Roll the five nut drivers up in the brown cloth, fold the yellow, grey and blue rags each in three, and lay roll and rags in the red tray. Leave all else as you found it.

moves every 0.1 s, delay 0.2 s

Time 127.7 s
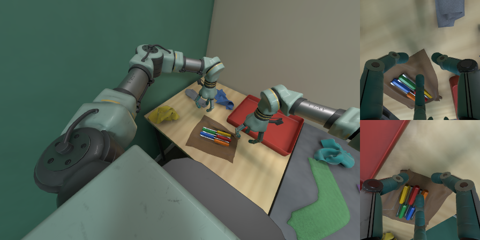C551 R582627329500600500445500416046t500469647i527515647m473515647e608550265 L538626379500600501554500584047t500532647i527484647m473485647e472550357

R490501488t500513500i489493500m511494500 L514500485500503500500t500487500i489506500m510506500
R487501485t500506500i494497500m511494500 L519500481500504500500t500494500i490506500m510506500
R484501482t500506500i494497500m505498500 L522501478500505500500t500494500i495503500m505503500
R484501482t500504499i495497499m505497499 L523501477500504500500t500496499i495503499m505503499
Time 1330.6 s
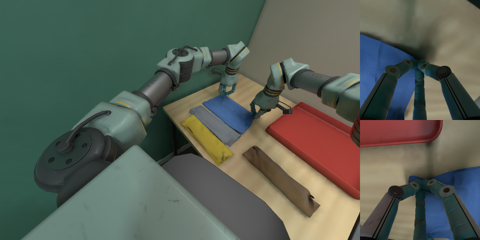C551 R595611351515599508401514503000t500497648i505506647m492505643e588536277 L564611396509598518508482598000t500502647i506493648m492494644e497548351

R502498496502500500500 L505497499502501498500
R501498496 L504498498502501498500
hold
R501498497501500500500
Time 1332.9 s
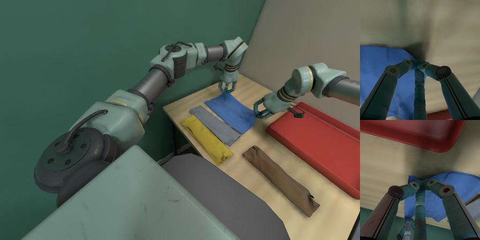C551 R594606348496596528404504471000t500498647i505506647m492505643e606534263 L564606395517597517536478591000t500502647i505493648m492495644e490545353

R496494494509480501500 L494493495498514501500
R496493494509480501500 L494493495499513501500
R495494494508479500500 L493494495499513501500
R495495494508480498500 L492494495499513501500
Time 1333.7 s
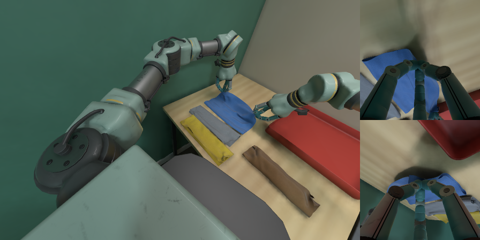C551 R590603345478589540430515430000t500498647i505507647m492505643e615538253 L559602392518598507564483574000t500502647i505492648m492495644e486543355

R494497494508481494500 L492496494500513502500t500488493
R494497494507480494500 L492496494500512502500
R495497495507480493500 L492496495500512502500t500490493
R494497495508480493500 L493497495500512503500t500492493
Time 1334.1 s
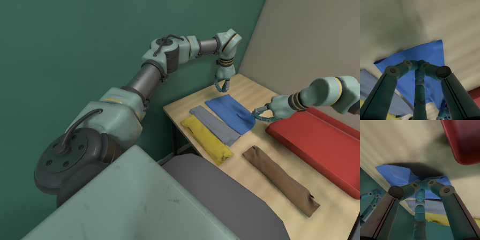C551 R588602344475587543451527417000t500498647i505507647m492505643e617540250 L557601390517598504576484563000t500502647i505492648m492495644e484541355

R493498494508481493500 L493497494500513503500
R494498494508481493500 L493498494500513503500t500494496i490510493m503502499
R494499494507481493500 L493499494501514502500t500498498i496506497m498498502
R495500495507481493500 L492500494502513502500
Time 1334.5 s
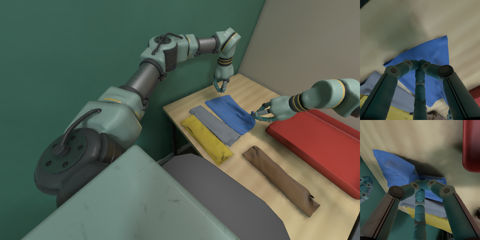C551 R586601342471585544475538411000t500498647i505507647m492505643e619541248 L555600389514599502585487550000t500504647i504494647m492496643e483540355

R494501495507481492500 L492501494502513503500
R494501495508481492500 L492501494502513503500i495504497m500499500
R493500494508481492500 L493501494501514503500t500497498
R494500494507481492500 L493500494501514502500
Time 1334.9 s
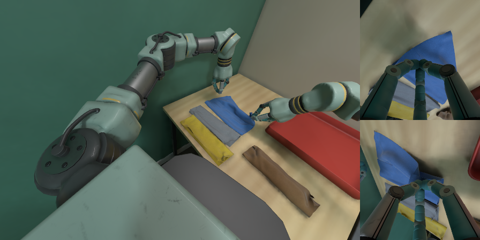C551 R584602341468584544501547412000t500498647i505507647m491505643e620542246 L552601387512599501593489535000t500506647i505495647m490494645e481539356

R494500494507481492500 L493500494502514503500i496504497
R494501495507480492500 L492501494502513503500
R493502494507481492500 L492502494502513503500
R493503494507481492500 L492504494501514503500t500497498
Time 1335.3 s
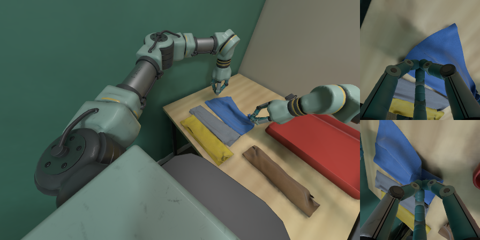C551 R582602339466583544526554420000t500498647i505507647m491504643e620543246 L549601386508600501598492518001t500506646i505495647m490494645e480538356

R493505493507481492500 L492505494502514503500i496503497
R492505493507481492500 L491506493502514504500
R492505493507482492500 L491506494502513504500
R493504494506484493500 L492505494501511503500t500498499
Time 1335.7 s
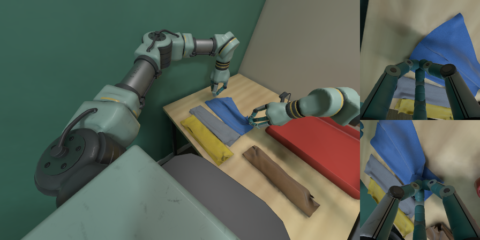C551 R579604337464583543550556434000t500498647i505507647m491504643e621544245 L547603384505600502600495501001t500506646i505495647m490494645e478538356

R496503496504490496500 L495503496500507502500
Lt500501500i500501500m501501502
hold
Lt500501500
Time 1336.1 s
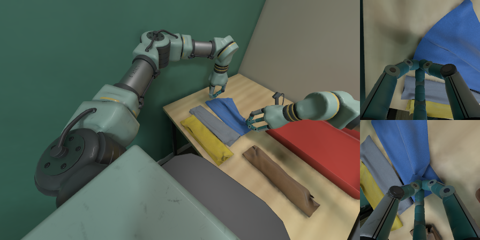C551 R577606336463583542566555450000t500498647i505507647m491504643e621546245 L544605382501600503599499487001t500506646i505494647m490494645e477538357

Lm504502500
Lm505502500
Lt500501500i501500500m505503500
L500498499t500502499i499500499m502501499
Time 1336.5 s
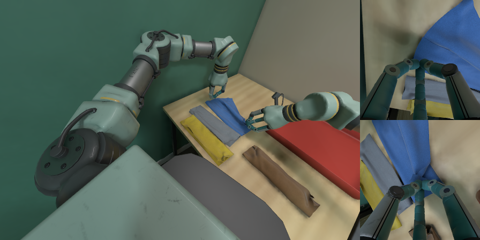C551 R577606336462583542567556450000t500498647i505507647m491504643e621546245 L544606382501600503599500486002t500508646i506495647m491495647e477538356

L500498500t500497497i494503496m506503495
Lt500492496i489506493m511506493
Lt500491495i487507492m513507492
Lt500498499i495502498m505502498
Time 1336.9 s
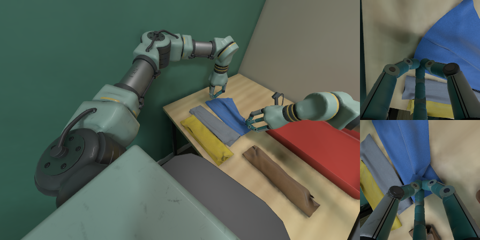C551 R577606336462583542567556450000t500498647i505507647m491504643e621546245 L544606382501600503599500486001t500509646i506495647m493497647e477538356

Li497501498m503501498
Lt500499500
L502498499501498499500t500501500i499500499m501500498
L507497500501493498500t500510501i508495501m493496500
L512497501501487497500t500520501i518489501m484490501
L516496502501483496500t500521501i520488501m482489501
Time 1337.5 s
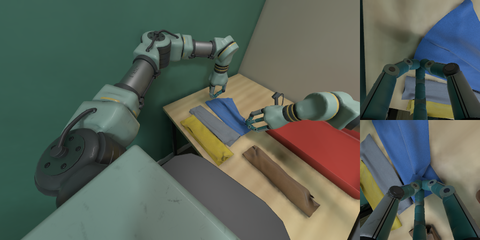C551 R577606336462583542567556450000t500498647i505507647m491504643e621546245 L544605383501600504599499488001t500509646i506495646m492496646e477538356

L518495503501480495500i515492500
L519494503502479495500t500506500
L520494503502478495500
L520495502502479495500i501500500
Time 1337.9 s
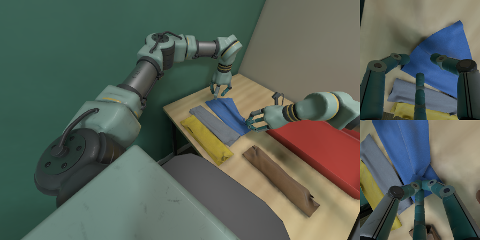C551 R577606336462583542567556450000t500498647i505507647m491504643e621546245 L550604384505600505599494509043t500530647i525484647m476486647e480539356

L520497502501479495500
L519499501500479496500t500499500
L520502500499479497500i499501500
L520504500499479498500
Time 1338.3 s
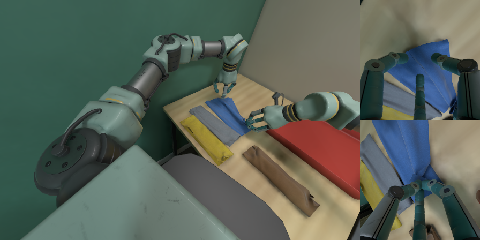C551 R577606336462583542567556450000t500498647i505507647m491504643e621546245 L558603386509599509593488535046t500531647i527484647m474485647e486540355

L520505500499479498500
L520505500499479498500
L518504499499480498500
L516503499499483498500
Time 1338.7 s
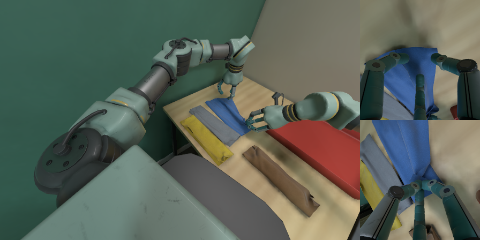C551 R577606336462583542567556450000t500498647i505507647m491504643e621546245 L565605386509599510580487558044t500530647i526485647m474485647e494542352

L510502499500488499500
L505501499500494499500
hold
hold
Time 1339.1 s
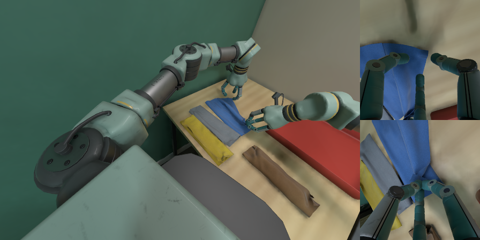C551 R577606336462582542567556450000t500498647i505507647m491504643e621546245 L571607386509599510567486573044t500530647i526485647m474485647e502544348

hold
hold
hold
L498498499
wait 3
L498500498
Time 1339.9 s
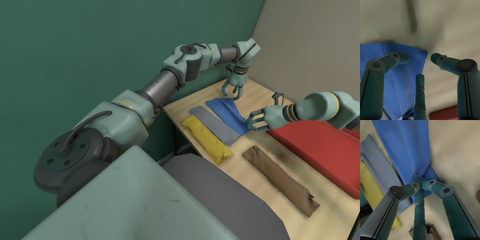C551 R577606336462582542567556450000t500498647i505507647m491504643e621546245 L571607387510599510566486573044t500530647i526485647m474485647e502544348

L499502499
L499505500
L499505500
L499505500
L499505500
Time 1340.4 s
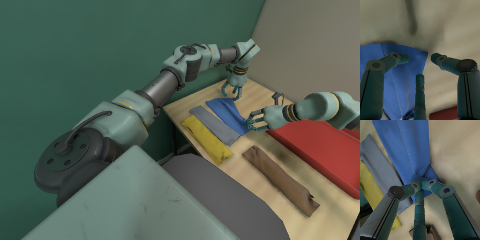C551 R577606336462582542567556450000t500498647i505507647m491504643e621546245 L571608387510599510566486573044t500530647i526485647m474485647e502545348

L499506500
L499506500
L499506499
L499506499
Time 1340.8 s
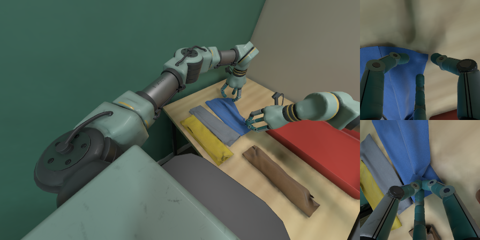C551 R577606336462582542567556450000t500498647i505507647m491504643e621546245 L571610387510599510567486573044t500530647i526485647m474485647e503547348

L499505498
L498505498
L498504498
L498503499
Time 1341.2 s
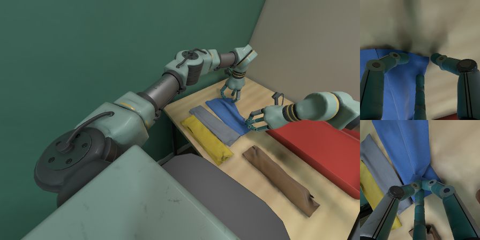C551 R577606336462582542567556450000t500498647i505507647m491504643e621546245 L571613388509599510567486573044t500530647i526485647m474485647e503548347

hold
R499499499 Li501500500
hold
hold
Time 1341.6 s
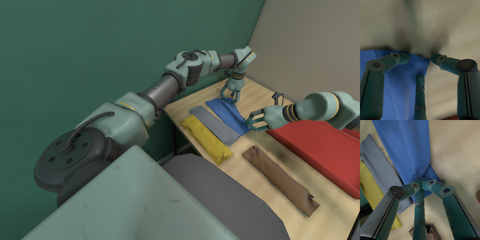C551 R577606336462582542567556450000t500498647i505507647m491504643e621546245 L571614388510599510566486573044t500530647i525485646m474485647e503549348

L499501497t500495500i497502500m504502500
hold
L498501496t500495500m504502500
Lt500495500i497502500m504502500
L498501496t500495500i497502501
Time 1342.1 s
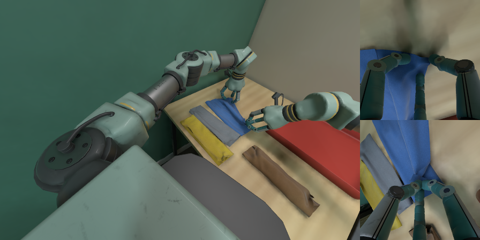C551 R577606336462582542567556450000t500498647i505507647m491504643e621546245 L571614387510599510567486573037t500526647i523487646m477487646e503549348

Lt500495500i497501501m504501501
L498500496t500495500i497501501m503501501
Lt500495500i496501500m504502500
L498501496t500495500i496502500m505502500
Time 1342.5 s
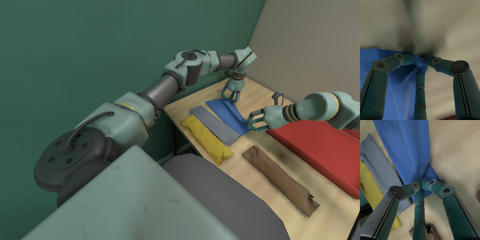C551 R577606336462582542567556450000t500498647i505507647m491504643e621546245 L571614387510599511567486573028t500520647i520489646m480489646e503549348

Lt500495500i496502500
L498500496t500495500i496502500m504502500
L498500496t500495500i496501500m504502500
Lt500495500i496501500m504502500
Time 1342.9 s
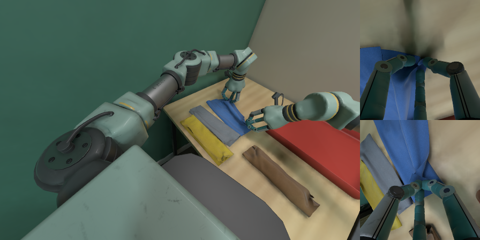C551 R577606336462582542567556450000t500498647i505507647m491504643e621546245 L571614386510599511567486573017t500514647i516492646m485492646e502549348

L499500496t500495500i496501501m504502501
Lt500495500i496501501m504502501
L498499496t500495500i496502500m504502500
Lt500494500i495503500m505503500
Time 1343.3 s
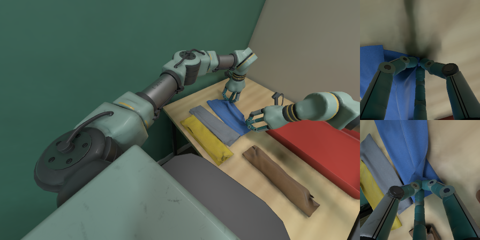C551 R577606336462582542567556450000t500498647i505507647m491504643e621546245 L571614385510599511567486573007t500508647i512494647m489494647e501549349

L498500496t500493499i494503499m506503499
Lt500497498i496502499m507503499
Li498501498m508504498
Lt500491496i492504496m507504496
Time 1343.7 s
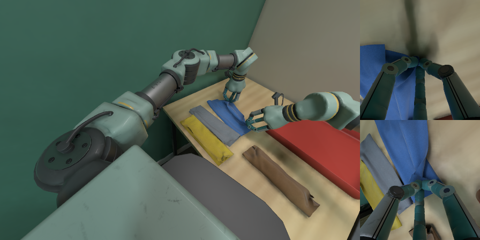C551 R577606336462582542567556450000t500498647i505507647m491504643e621546245 L571614384510599511567486573004t500507649i511494648m491495648e501548349

Lt500487494i487507493m511506492
Lt500484492i483510490m515508489
hold
hold
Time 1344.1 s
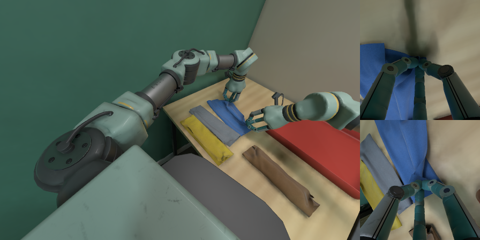C551 R577606336462582542567556450000t500498647i505507647m491504643e621546245 L571614384510599511567486573000t500505648i510494647m494496647e501548349

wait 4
L498498498
L497495498
L497492498
L497490498
L497490498
L497491498
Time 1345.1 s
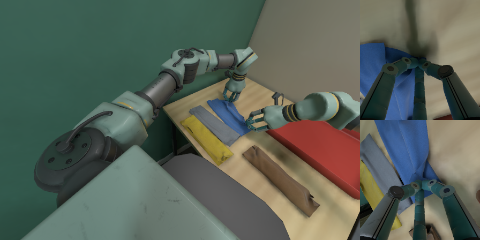C551 R577606336462582542567556450000t500498647i505507647m491504643e621546245 L570613384509599510567486573000t500505648i509494647m495496647e500548349

hold
hold
hold
R499498499 L497495499500501500500
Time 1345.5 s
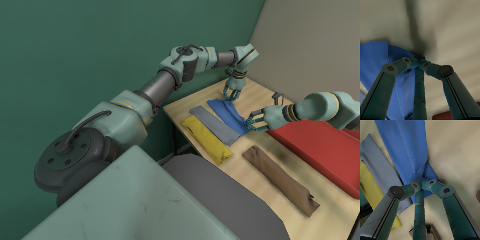C551 R577606336462582542567556450000t500498647i505507647m491504643e621546245 L570610384510599510566486573000t500505648i509494647m495496647e499546350

L495493499500502499500
R499497500 L493490500500504499500
L492490500500504499500
R499497500 L492490500500505499500
L492491499500505499500
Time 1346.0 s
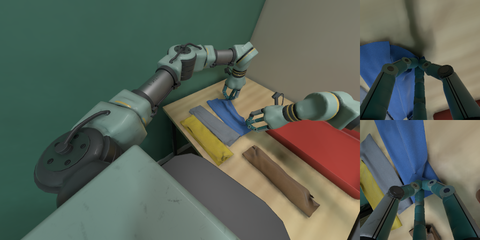C551 R577606336462582542567556450000t500498647i505507647m491504643e621546245 L569609384510599510568485572000t500505648i509494647m495496647e497545350

L491492498500507499500
L490493498500509499500
R498498499 L490493497500511499500
R498498498500500499500 L490494497499511500500
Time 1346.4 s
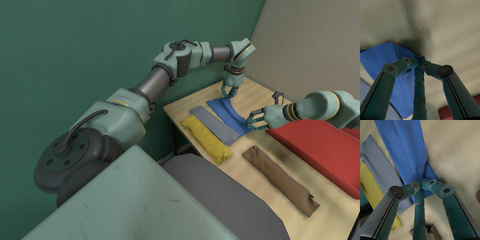C551 R577605336462582542567556450000t500498647i505507647m491504643e621546245 L566606384512599509573485567000t500505648i509494647m495496647e493543352

L490494496499512500500
L489495496499512500500
R499499498 L489495496499512500500
R498499498 L490496496499513500500
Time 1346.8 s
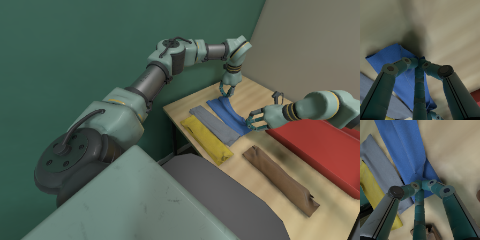C551 R576605336463583542567555450000t500498647i505507647m491504643e621545245 L563604383514599507581485557000t500504648i509494647m495496647e489542354

R498499498 L489498496499513501500
R498499498 L489499496500514502500
R498500497 L489499496500514502500
R498500497 L489499495500514502500
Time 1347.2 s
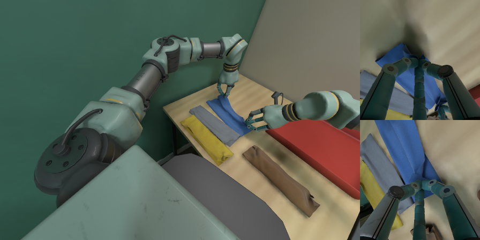C551 R576605335463583542567555450000t500498647i505507647m491504643e621545245 L559603382515599503589485543000t500504648i509494647m495495647e484541355

R497500497 L489499495500514501500
R497500497 L490499495500514501500
R496501497500499500500 L491501495500514501500
R496501496 L491502495500513501500
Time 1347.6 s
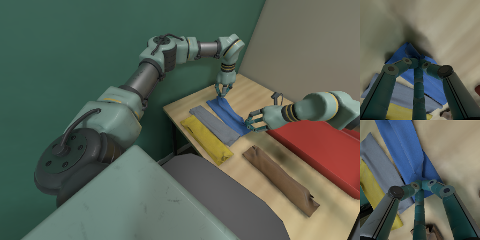C551 R576606335463583542567555450000t500498647i505507647m491504643e621545245 L556604381513599501596488527000t500504648i508494647m496495647e482541356

R496502496499499500500 L491504495501513501500
R496501496499499499500 L491504495501512501500
R497502497 L491503495501512501500
R497501497 L492503495500511501500
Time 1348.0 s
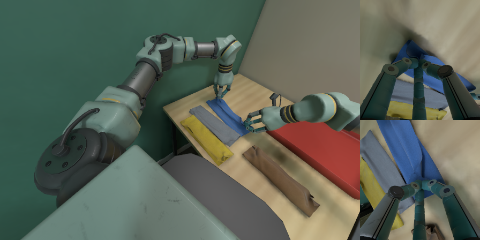C551 R574606334463583542567555451000t500498647i505507647m491504643e621545244 L552605380512599499599488510000t500504648i508494647m496495647e479540356

hold
hold
L499499498
hold
